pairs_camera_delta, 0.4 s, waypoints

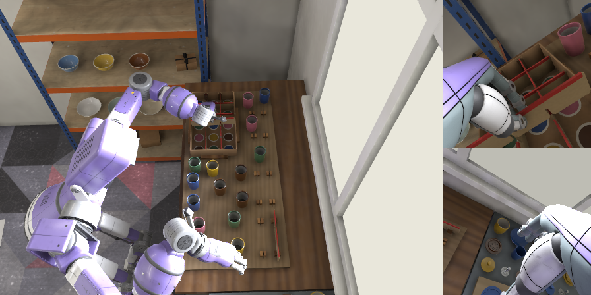R 2 332 1164, 2 56 83, 99 11 -10, 96, tips 15 -12 123, 21 106 124, 4 106 125, -13 107 122. L -42 -127 1779, 9 47 88, -1 88 -47, 0, tips 15 -40 124, 24 -53 125, 5 -52 125, -10 -43 56. Base. Camera 1506, -2 -56 -83

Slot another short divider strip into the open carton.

L: position x=+0 y=+13 z=+19 rotation rx=-0.2 ry=-2.2 rz=+1.4 thumb thumb_x=+1 thumb_y=-17 thumb_z=-7 index index_x=-2 index_y=+8 index_z=-3 middle middle_x=+0 middle_y=+9 middle_z=-5 ring ring_x=+0 ring_y=+0 ring_z=+0 | base forward=+0 left=+0 turn_left=+0.0
